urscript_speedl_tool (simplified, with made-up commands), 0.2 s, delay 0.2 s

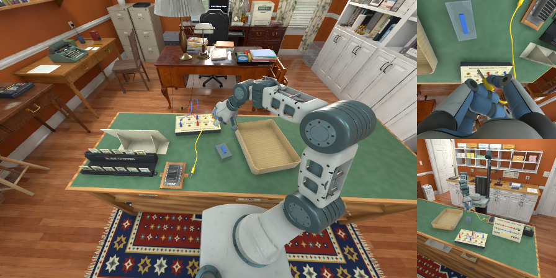R 45 511 540, -35 88 33, -78 -46 42, 0, tips 0 20 131, 13 0 160, 0 -19 96, -13 0 160. Base. Head 1 51. Camera 753, 0 77 63, 100 0 0

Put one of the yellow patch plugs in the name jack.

speedl(in_tool([-0.144, 0.098, 0.182, -0.46, 0.04, 0.19]), a=5)
rq_move(255)
set_thumb([0.000, 0.000, 0.000])
set_index([0.000, 0.000, 0.000])
set_middle([0.000, 0.000, 0.000])
set_ring([0.000, 0.000, 0.000])
set_base([0.000, 0.000, 0.00])
set_head([0.00, 0.00])
